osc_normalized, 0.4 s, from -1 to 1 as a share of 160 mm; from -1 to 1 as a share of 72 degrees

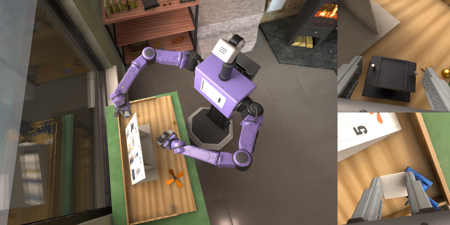R 617 -337 131, 9 8 -99, 72 -69 1, 38. L 525 -32 106, 8 -72 -69, -99 -12 0, 94. Base. Camera 633 308 1314, -19 -35 -92, -76 64 -9

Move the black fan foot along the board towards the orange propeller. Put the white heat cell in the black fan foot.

[-0.419, 0.352, 0.241, 0.002, 0.001, -0.211, 0.41, 0.140, 0.308, 0.232, 0.001, 0.000, 0.180, -0.14, 0.000, 0.000, 0.000]
